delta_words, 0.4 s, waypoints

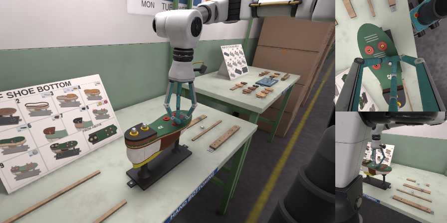R 50 295 517, 1 100 0, -1 0 -100, 2, tips 0 -8 198, 5 -1 196, 4 8 196. Base. Camera 482, 2 45 89, 100 -5 0

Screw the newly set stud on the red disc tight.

R left 7 up 2 near 1 tipleft 1 close 2t500499500i502501500m499500500 B500500500
